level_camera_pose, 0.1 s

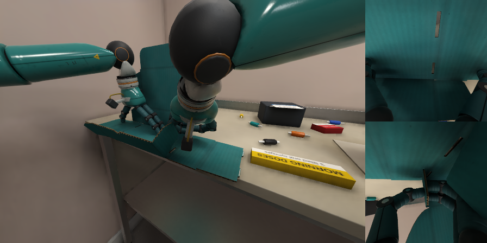R 21 127 311, -1 68 73, -99 -11 9, 0, tips 0 -9 128, 12 6 129, -12 6 131. L -153 164 415, 10 99 13, -85 1 53, 126, tips 0 102 126, 12 -102 129, -12 -102 129. Base. Head 22 19. Camera 163, 0 32 95, 100 0 0
R505532328499568573401489509000t500500500i500500500m500500500 L462541354510599513415501553126t500500500i500500500m500500500 B500500500 E500500

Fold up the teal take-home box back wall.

R505533329500568573401489510000t500508496i500494497m500491494 L458535353512597520415499552126t500497503i500507506 E499500
